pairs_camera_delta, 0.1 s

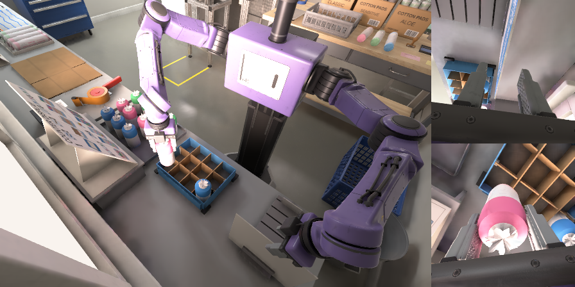R -187 12 768, -5 63 77, 99 -4 10, 60. L 153 237 511, -29 43 85, -64 58 -51, 45. Base. Camera 808, 5 -63 -77

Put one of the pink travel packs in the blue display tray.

R: position x=+47 y=+18 z=-31 rotation rx=-0.3 ry=+0.0 rz=-0.1 grip=-5 | L: position x=+0 y=+0 z=+0 | base forward=+0 left=+0 turn_left=+0.0
